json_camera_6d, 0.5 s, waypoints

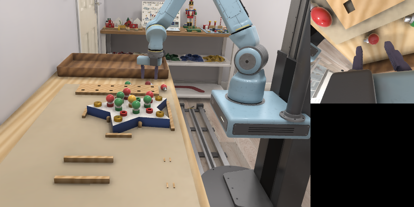R -3 -120 1256, -3 92 38, -99 -9 14, 47. Base. Camera 1181, 3 -92 -38
{"arm": {"position": [-0.003, -0.120, 1.256], "rotation": [-0.163, 0.374, -0.913, -0.986, -0.089, 0.139], "gripper": 0.047}, "base": [0.000, 0.000, 0.000]}

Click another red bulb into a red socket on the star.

{"arm": {"position": [-0.006, -0.089, 1.271], "rotation": [-0.067, 0.380, -0.922, -0.997, -0.058, 0.049], "gripper": 0.047}, "base": [0.000, 0.000, 0.000]}
